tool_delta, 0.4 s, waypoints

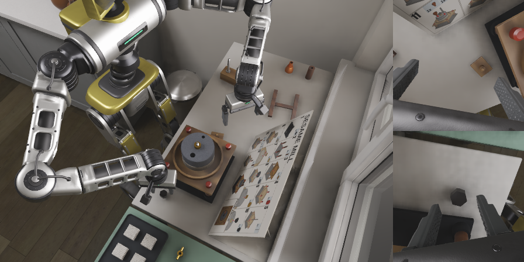R -149 976 383, 0 100 0, -100 0 8, 52. L 125 882 612, 0 100 0, -94 0 -35, 110. Base. Camera 1033, -3 85 53, 100 3 0

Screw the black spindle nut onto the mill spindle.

R500500534500500500500 L500500500 B500500500
